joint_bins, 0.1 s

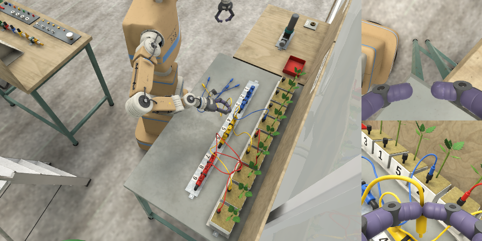R joints 51 87 -91 127 20 -23 145, 457 -364 1043, 91 25 -34, 35 -90 27, 0, tips 0 -8 131, 0 8 132. L joints 125 48 -123 118 -72 13 -3, 360 330 1035, 7 0 -100, 94 34 6, 18, tips 0 18 130, 0 -17 131. Torso joints 561. Base. Camera 339 -1115 2083, -10 51 -85, 98 19 0

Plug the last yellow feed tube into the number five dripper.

110 104 124 105 171 134 125 0 128 128 128 128 128 128 128 128 128 128 128 128 128 36 128 128 128 128 128 128 128 128 128 128
